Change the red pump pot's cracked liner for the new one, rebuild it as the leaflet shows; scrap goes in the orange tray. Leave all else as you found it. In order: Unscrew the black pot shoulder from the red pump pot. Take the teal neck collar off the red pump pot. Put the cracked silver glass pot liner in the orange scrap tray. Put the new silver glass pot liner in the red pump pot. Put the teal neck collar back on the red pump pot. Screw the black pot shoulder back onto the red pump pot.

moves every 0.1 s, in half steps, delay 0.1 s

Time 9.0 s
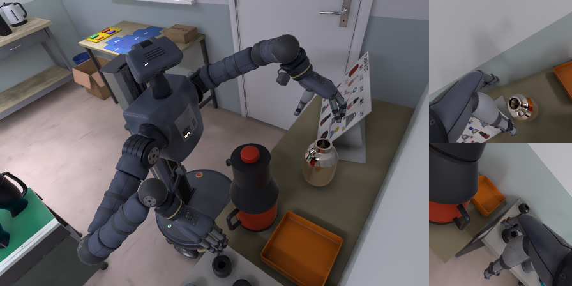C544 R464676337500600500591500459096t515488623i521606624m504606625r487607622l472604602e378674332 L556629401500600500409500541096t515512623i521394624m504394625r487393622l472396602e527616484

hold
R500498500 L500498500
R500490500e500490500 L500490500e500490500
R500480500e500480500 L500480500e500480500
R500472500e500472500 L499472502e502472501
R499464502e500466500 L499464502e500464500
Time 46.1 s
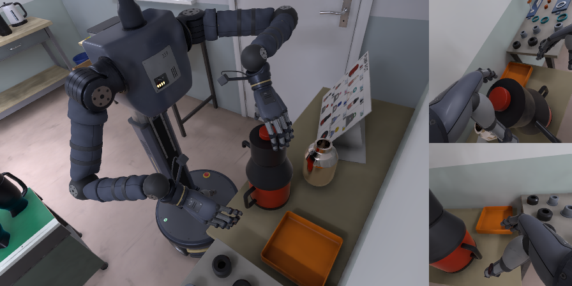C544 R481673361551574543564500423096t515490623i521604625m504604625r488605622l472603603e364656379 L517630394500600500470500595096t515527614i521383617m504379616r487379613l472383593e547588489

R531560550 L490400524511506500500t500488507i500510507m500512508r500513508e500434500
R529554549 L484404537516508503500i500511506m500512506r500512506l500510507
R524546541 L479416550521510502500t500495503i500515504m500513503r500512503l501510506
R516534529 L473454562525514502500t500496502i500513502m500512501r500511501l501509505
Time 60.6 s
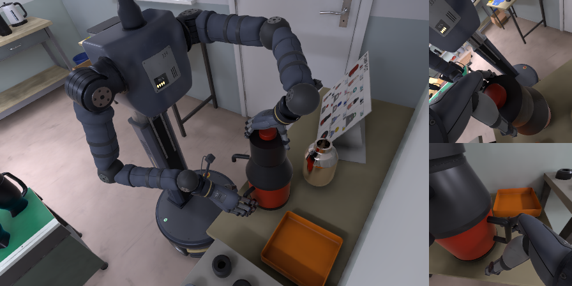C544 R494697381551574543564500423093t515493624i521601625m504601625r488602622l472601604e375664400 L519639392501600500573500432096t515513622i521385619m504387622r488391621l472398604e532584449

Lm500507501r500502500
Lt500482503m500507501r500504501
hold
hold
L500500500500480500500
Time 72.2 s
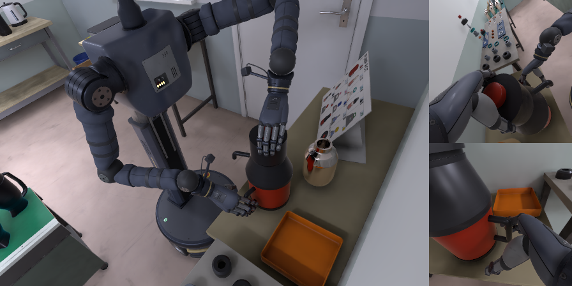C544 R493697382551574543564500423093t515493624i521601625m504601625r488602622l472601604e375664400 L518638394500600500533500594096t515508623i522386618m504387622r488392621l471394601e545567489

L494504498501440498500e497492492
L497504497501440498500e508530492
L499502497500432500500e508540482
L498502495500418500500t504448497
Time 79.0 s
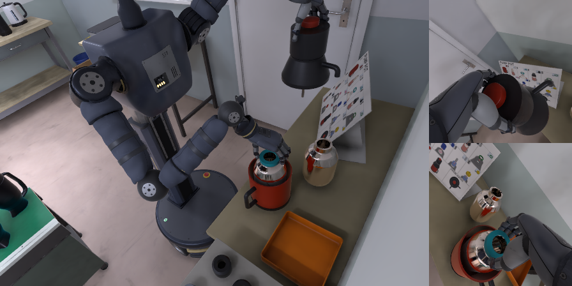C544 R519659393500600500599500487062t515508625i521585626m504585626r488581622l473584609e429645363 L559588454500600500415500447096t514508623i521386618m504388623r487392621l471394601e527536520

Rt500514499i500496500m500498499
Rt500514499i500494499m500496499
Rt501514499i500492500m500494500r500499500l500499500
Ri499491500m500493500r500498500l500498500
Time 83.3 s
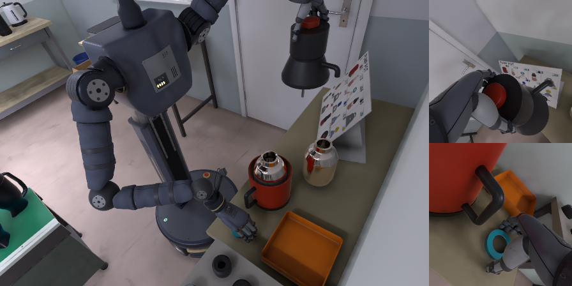C544 R487711359500600500588500453085t515497624i521596626m504597625r488597622l473595607e385654365 L559588454500600500415500447096t515508623i521386618m504388623r487392621l471394601e527536520

R500462500t500502500i500498500m500497500r500498500l500501500
R504444502t500505501m500499500
R509434504500498500500t500502500m500498500e512486477
R523426512500494500500t500505500i500498500
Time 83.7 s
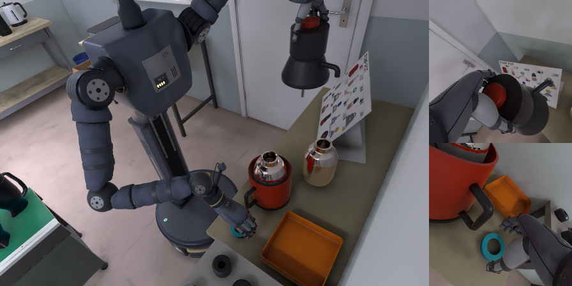C544 R488702359500600500588500453080t515500625i521594626m504595625r488595622l472596607e385653364 L559588454500600500415500447096t515508623i521386618m504388623r487392621l471394601e527536520

R539420521502490501500t500498500i500501500m500500499
R548416525502488501500t500499500i500501500m500499500
R552414527500488500500i500501500
R552414531500486500500
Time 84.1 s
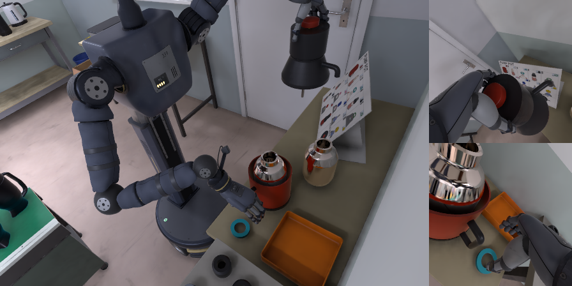C544 R496685363500600500591500459080t515500625i521595626m504594625r488595622l472596606e394651359 L559588454500600500415500447096t515508623i521386618m504388623r487392621l471394601e527536520

R553416538500486500500
R552422546500484500500
R549426554500482500500m500501500
R547432564500482500500
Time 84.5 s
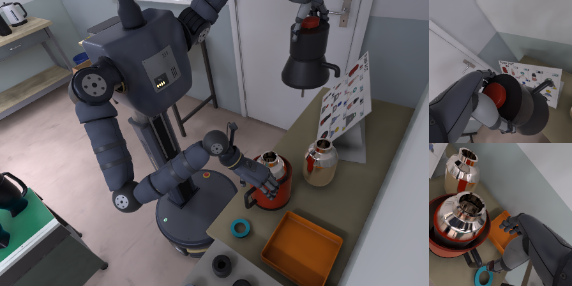C544 R507668372500600500595500470079t515500625i521595626m504594625r488595622l472596606e410648358 L559588454500600500415500447096t515508623i521386618m504388623r487392621l471394601e527536520

R543440571500482500500
R536450572500482500500
R530460567500484500500
R522472551500488500500e544484510
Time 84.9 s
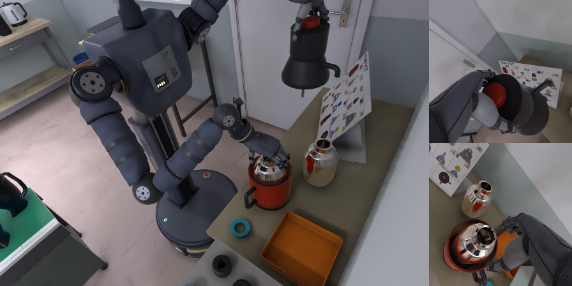C544 R516655387500600500598500483080t515500625i521595626m504595625r488595622l472596606e426645361 L559588454500600500415500447096t515508623i521386618m504388623r487392621l471394601e527536520

R514482534500492500500e528480497
R506492516e512486492
hold
R498500499
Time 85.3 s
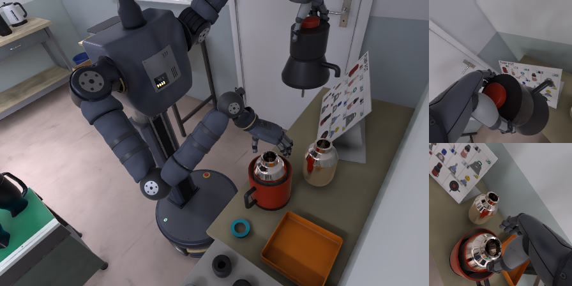C544 R519652393499600500599500488080t515500625i521595626m504595625r488595622l472596606e433641362 L559588454500600500415500447096t515508623i521386618m504388623r487392621l471394601e527536520

hold
hold
hold
R498514499501500498500
R499526497t500502500i500496500m500496500r500496500l500499501
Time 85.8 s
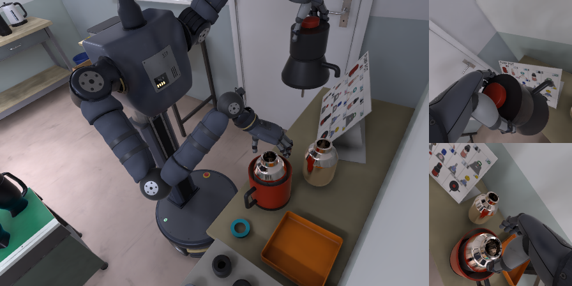C544 R519652393500600500599500487080t515500625i521595626m504595625r488595622l472596606e433641362 L559588454500600500415500447096t515508623i521386618m504388623r487392621l471394601e527536520

R499532497t500503500m500495500r500495500l500498501
R498530499t500503500i500496500l500497501
R497530501t500499500i500501500m500499500l500497501
R499524502t500508500i500495500m500498500
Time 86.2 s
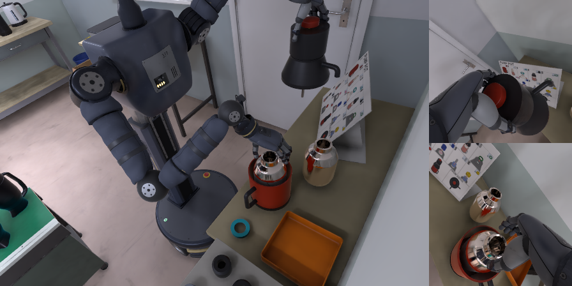C544 R519659393500600500599500487072t515503625i521590626m504590625r488590622l473593608e430644362 L559588454500600500415500447096t515508623i521386618m504388623r487392621l471394601e527536520

R500514500t500501500i500499500m500499500
Rt500509500i500495500m500497500
Rt500498500i500501500m500501500
Rt500501500i500497500m500496500r500496500l500493501
Rt500507500i500489500m500488500r500488500l500485501
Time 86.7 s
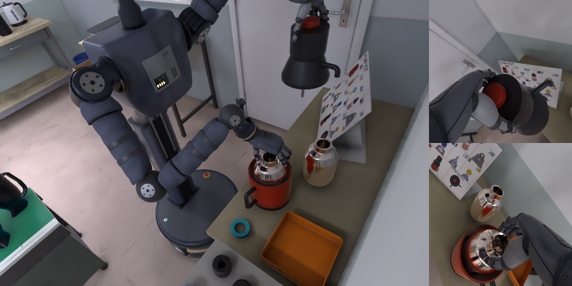C544 R519662393500600500599500487066t515507625i521588626m504589625r488590622l472592608e428645363 L559588454500600500415500447096t515508623i521386618m504388623r487392621l471394601e527536520

Rr500488500l500486501
Rt500509500i500489500m500488500r500488500l500488500
Rt500503499i500498499m500499499r500494500l500498500
Rt501517498i500492499m500497499
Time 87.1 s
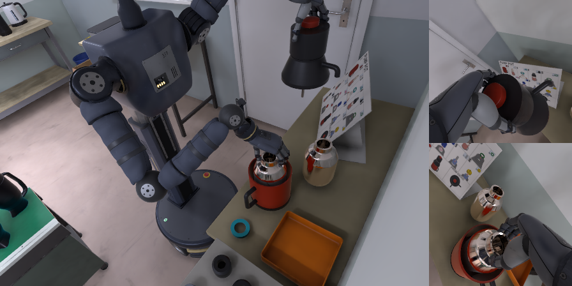C544 R519662393500600500599500487051t515511625i521578626m504578626r488577622l472576609e428645363 L559588454500600500415500447096t515508623i521386618m504388623r487392621l471394601e527536520

Rt502531493i499486497m500494498
Rt502534492i499483497m500491498
Rt502536490i499478495m500487497r500499500l500499500
Ri499477495m501485497r500495500l500495500
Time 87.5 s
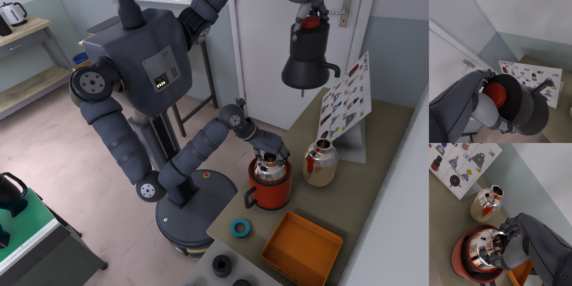C544 R519662393500600500599500487049t515515624i521578625m503579625r488575622l472576609e428645363 L559588454500600500415500447096t515508623i521386618m504388623r487392621l471394601e527536520

hold
Rl500497500
hold
R500496500
R500486500
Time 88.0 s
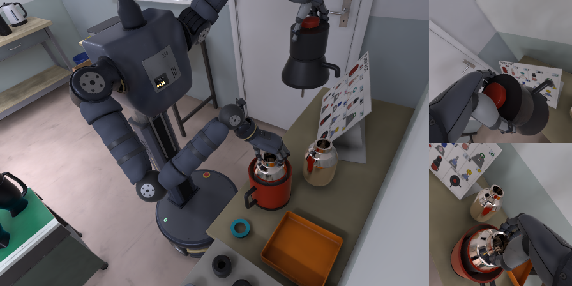C544 R519662393500600500599500487048t515515624i521578625m504578626r488570622l472572609e428645363 L559588454500600500415500447096t515508623i521386618m504388623r487392621l471394601e527536520

R498474499
R497456501r500495499
R499438502
R499418502r500497499e536458476
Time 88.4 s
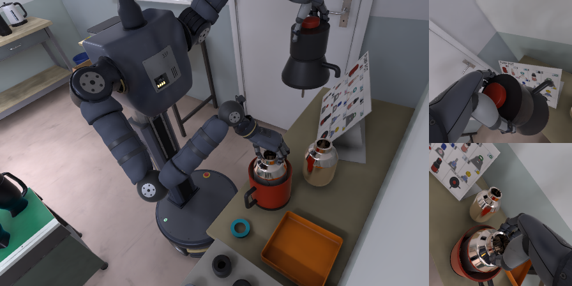C544 R519656393500600500599500487048t515515624i521578625m504578626r487569622l472572609e432642362 L559588454500600500415500447096t515508623i521386618m504388623r487392621l471394601e527536520

R499404502r500501500e541440465
R500396500e544426463
R499394497m501486496r500499500e543422466
R498400480500506500500e533434473
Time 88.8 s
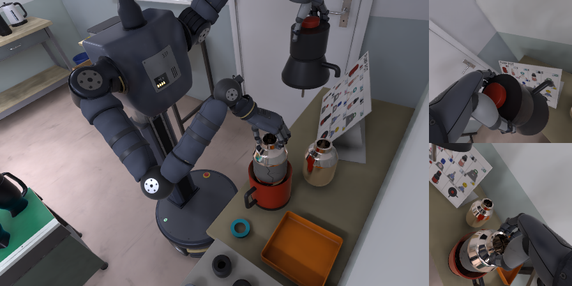C544 R519638393500600500599500487048t515515624i521578625m504578626r487569622l472572609e438632356 L559588454500600500415500447096t515508623i521386618m504388623r487392621l471394601e527536520

R497414457500512500500e520448478
R498448429502520501500e496468474
R499480406502526501500r501500500
R502504394500530500500
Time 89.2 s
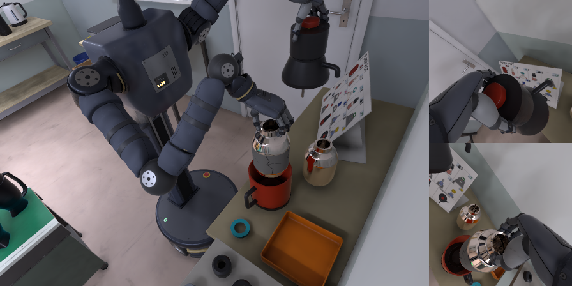C544 R519621382500600501597500477048t515515624i521578625m504578626r487569622l472572609e441620349 L559588454500600500415500447096t515508623i521386618m504388623r487392621l471394601e527536520

R507516394498530499500
R513530403498530499500
R523540412500528500500
R532552420500526500500
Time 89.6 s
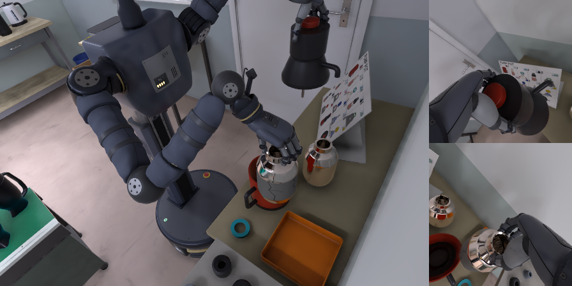C544 R521625362500600500591500458048t515515624i521578625m504578626r488569622l472572609e436621346 L559588454500600500415500447096t515508623i521386618m504388623r487392621l471394601e527536520

R538560427498524499500
R540564432498524499500
R541566435498522499500e515518522
R538572442499520497500e515520522 Lt501449498i498528506m501526502r502503501
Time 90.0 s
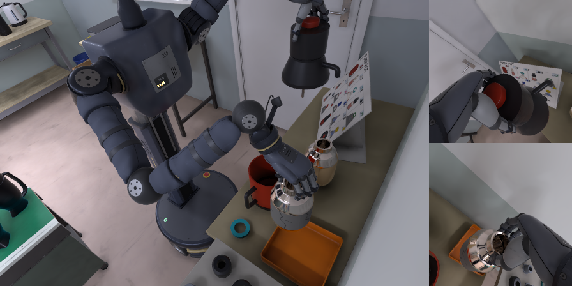C544 R528638345500600501581501442048t515515624i521578625m504578626r488569622l472572609e436623347 L559588454500600500415500447096t515508623i521386618m504388623r487392621l471394601e527536520

R531578453499518497500e511518520
R518578473e504520517
R506570492498504499500e495522515
R499552502e493520510
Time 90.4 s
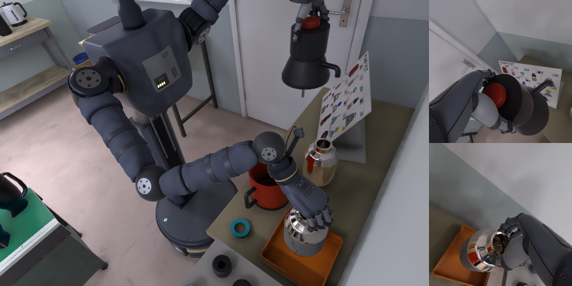C544 R535655335500600501574500432048t515515624i521578625m504578626r488569622l472572609e438627351 L559588454500600500415500447096t515508623i521386618m504388623r488392621l471394601e527536520

R501532503
R501522503
R499516502t500527494i500483497m501489497r500499499
R499508502t500509499i500494499m500496499r500499500
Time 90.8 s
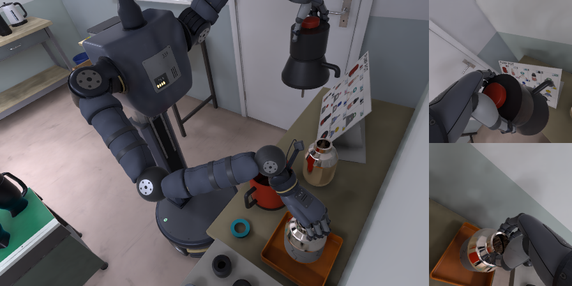C544 R535664335500600500573500432048t515515624i521578625m504578626r488569622l472572609e437630353 L559588454500600500415500447096t515508623i521386618m504388623r488392621l471394601e527536520

Rt500499500i500501500m500501500r500501500l500501500
Rt500498500i499502500m500502500r500503500l500503500
Rt500498500i499504500m500504500r500504500l500504500
Rt500497500i500504500m500504500r500505500l500505500
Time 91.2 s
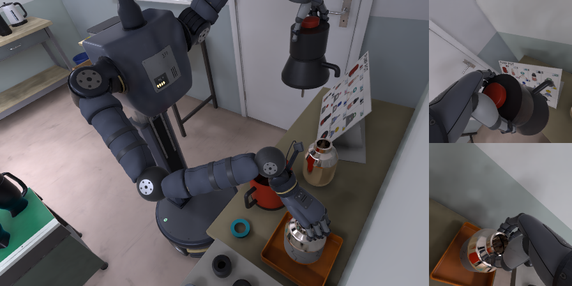C544 R535665335501600500573499432053t515512624i521580625m504580626r488571621l472574609e437631354 L559588454500600500415500447096t515508623i521386618m504388623r488392621l471394601e527536520

Rt500489499i500511500m500511500r500517500l500517499
Rt500488499r500518500l500517499
Rt500493500i500506500r500514500
Rt500499501
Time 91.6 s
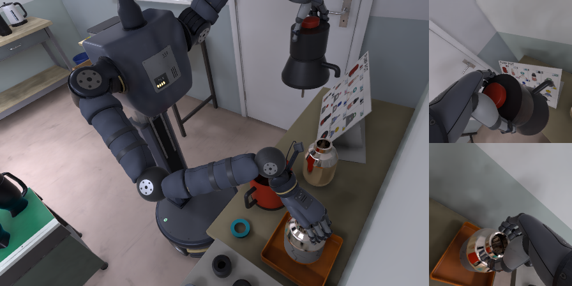C544 R535665335501600500573499432072t515503624i521589626m504589626r488586622l472589609e437631354 L559588454500600500415500447096t515508623i521386618m504388623r488392621l471394601e527536520

Rt500502501
Rt500502500
hold
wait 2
R497480501
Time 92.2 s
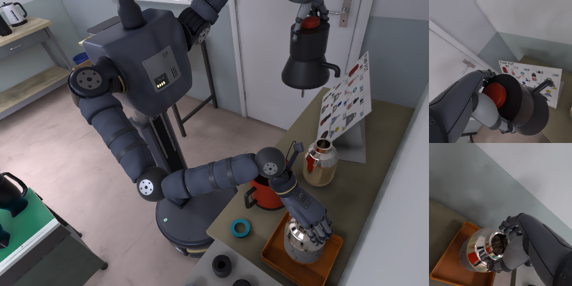C544 R535665335501600500573500432074t515502624i521591626m504591626r488591622l472591609e437631353 L559588454500600500415500447096t515508623i521386618m504388623r488392621l471394601e527536520

R499460502t500497500i500503500m500503500r500504500l500505498
R505448513500496500500
R513448532500490500500i500503500
R524466560500482500500
